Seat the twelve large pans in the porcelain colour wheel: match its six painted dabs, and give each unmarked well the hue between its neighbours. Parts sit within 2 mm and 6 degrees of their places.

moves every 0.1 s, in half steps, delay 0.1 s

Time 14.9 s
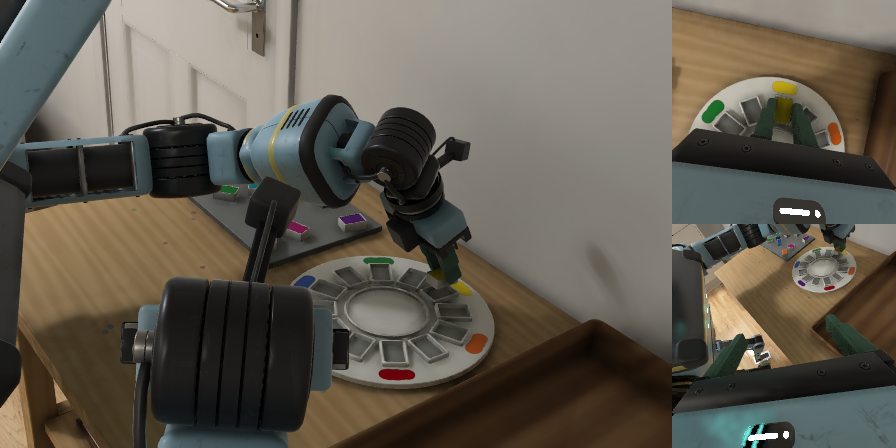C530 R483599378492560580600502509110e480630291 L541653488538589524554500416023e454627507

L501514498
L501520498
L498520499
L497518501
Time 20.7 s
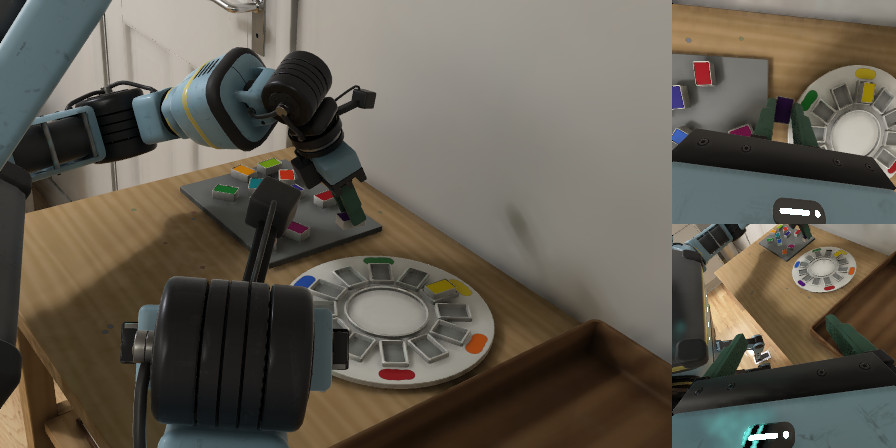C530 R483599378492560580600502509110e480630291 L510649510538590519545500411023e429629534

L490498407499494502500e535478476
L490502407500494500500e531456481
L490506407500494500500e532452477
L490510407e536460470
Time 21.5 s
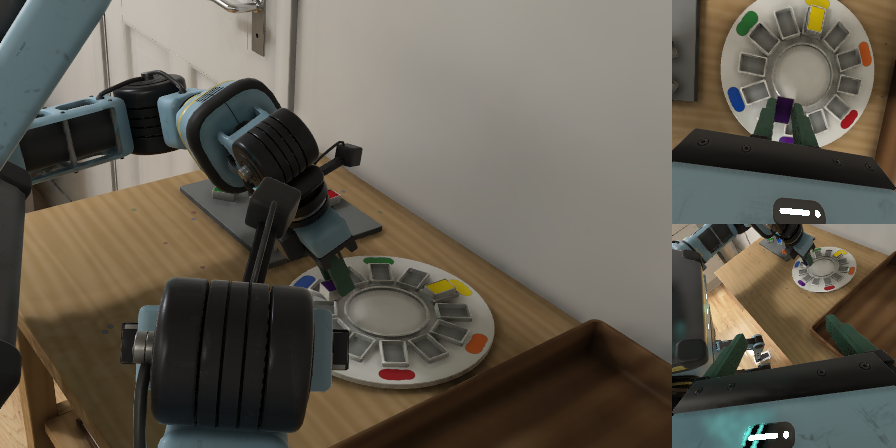C530 R483599378492560580600502509110e480630291 L506651473536590522553500415023e443618522

L497516468500498500500e514496484
L498510486e509506491
L500502496e500502500
hold
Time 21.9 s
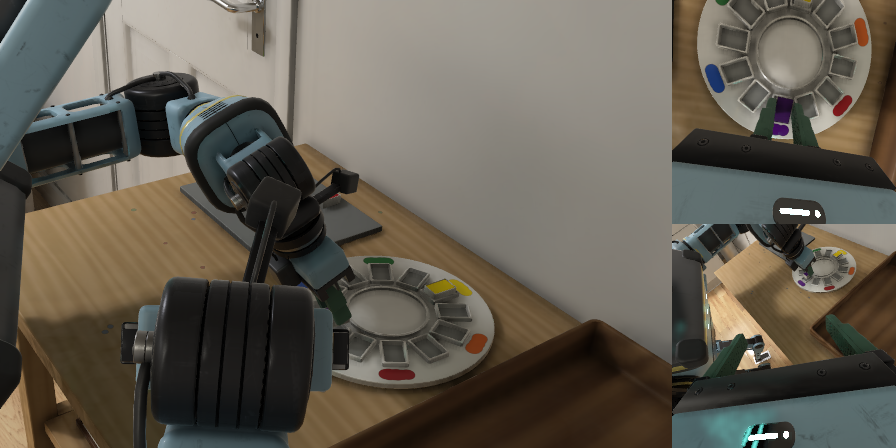C530 R483599378492560580600502509110e480630292 L505654465536590523554500416023e447617518

hold
hold
hold
L497502501
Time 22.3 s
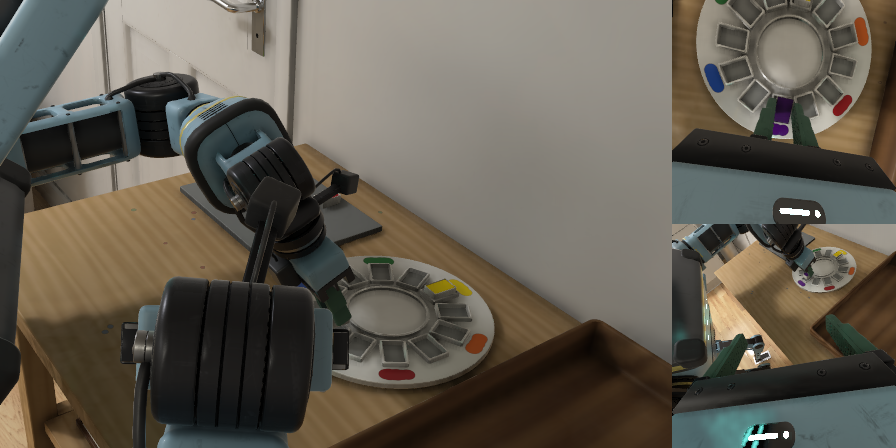C530 R483599378492560580600502509110e480630291 L505655465536591523554500416023e447616518

L497506503
L497508501
L500508500
L500512500
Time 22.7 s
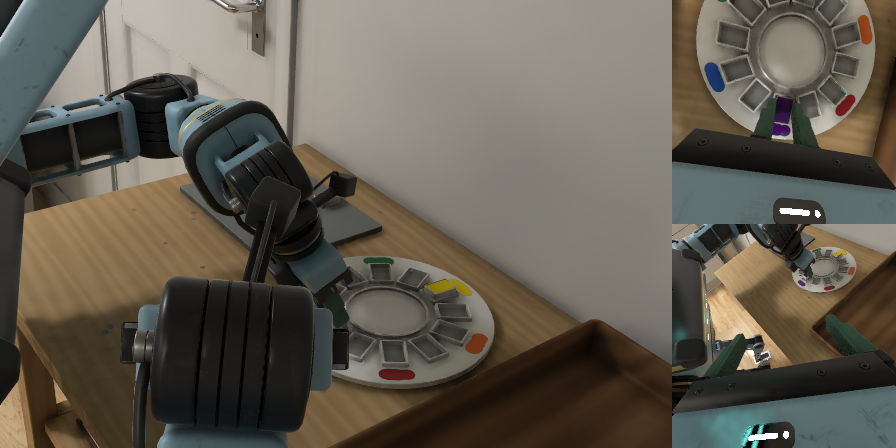C530 R483599378492560580600502509110e480630291 L505656465536591523554500416023e446617518

L500516500
L500514500
L500510500
hold
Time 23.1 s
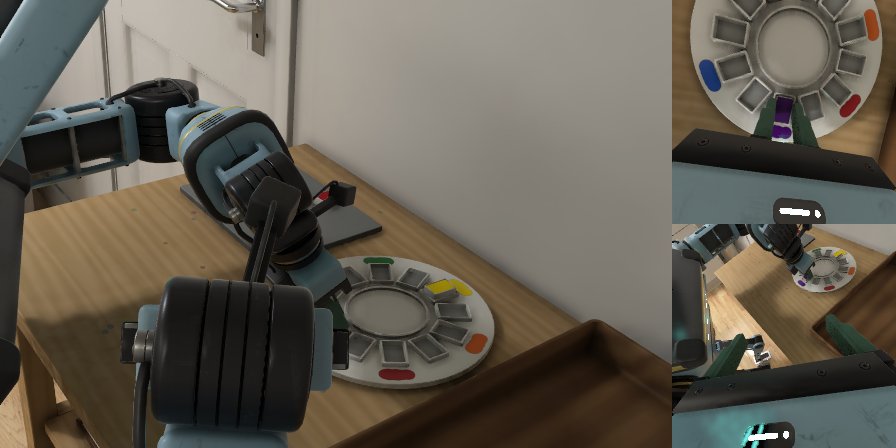C530 R483599378492560580600502509110e480630291 L505659465536590523554500416023e446619518

hold
L500504500500498500510
L500504500500498500507
hold
hold
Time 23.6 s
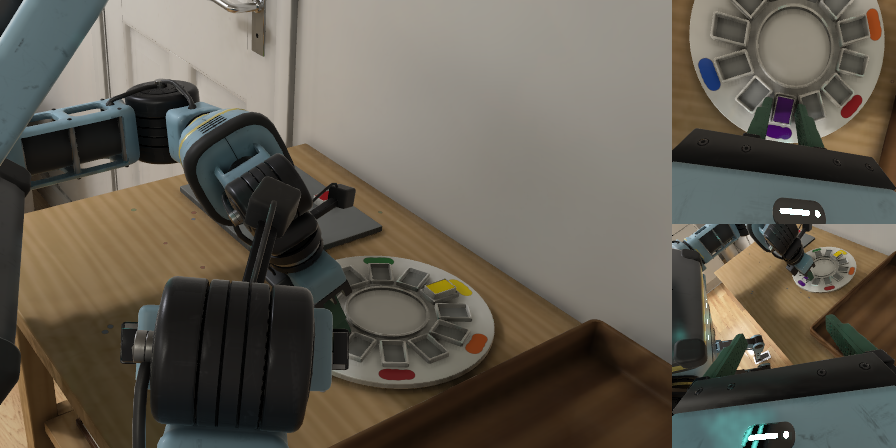C530 R483599378492560580600502509110e480630291 L504659465536590524555500416032e446619518

L500492500
L500478500
L496470509498504499500
L491470524500508500500
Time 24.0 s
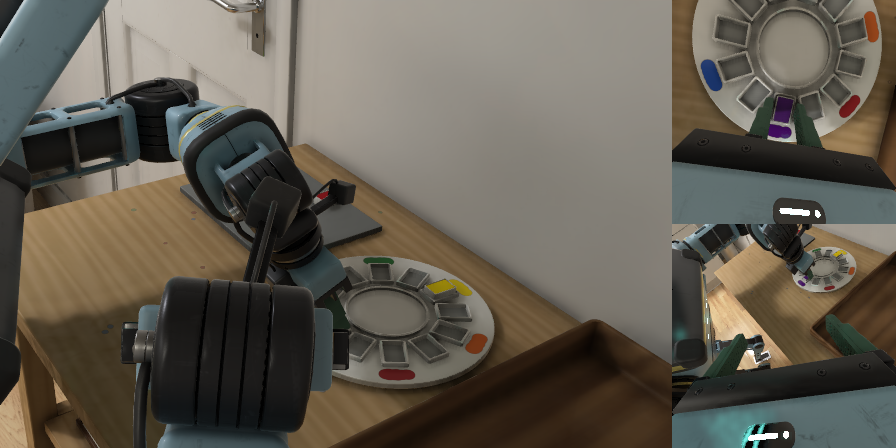C530 R483599378492560580600502509110e480630291 L505657465536590523555500416030e446618518

L483472547499510502503
L475474565499514502500
L471478579500516500503
L468484584500516500500
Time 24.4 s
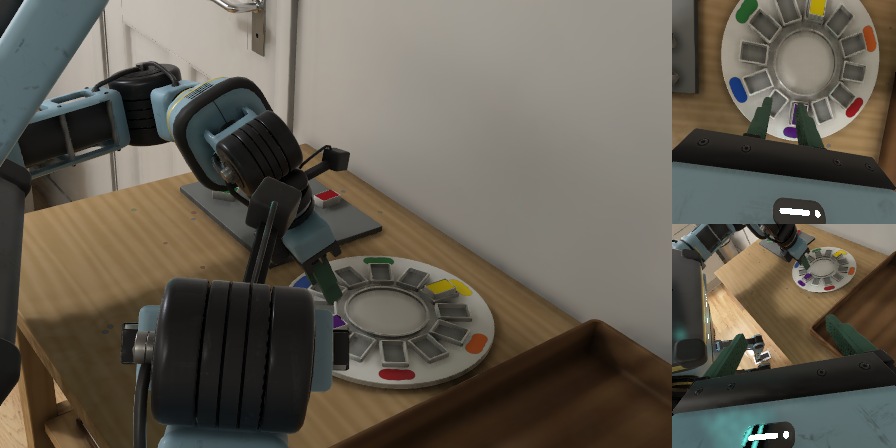C530 R484599378492560580600502509110e480630291 L501651475537591520548500412033e438616527

L466488588499516502503
L466492588499518502500
L466494588500518500503e409498546
L466498590500518500500
